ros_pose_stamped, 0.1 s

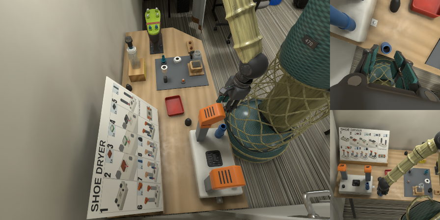R 528 31 109, 17 -3 -99, -21 -98 -1, 43. Base. Camera 878 317 754, -13 -49 -86, -93 36 -7
pose: {position: {x: 0.5285, y: 0.0306, z: 0.1088}, orientation: {x: 0.991, y: -0.107, z: 0.086, w: 0.004}}
gripper: {position: 0.0433}
base: {forward: 0.0000, left: 0.0000, turn_left: 0.000}

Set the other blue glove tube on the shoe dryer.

pose: {position: {x: 0.5334, y: 0.0299, z: 0.0823}, orientation: {x: 0.991, y: -0.107, z: 0.086, w: 0.004}}
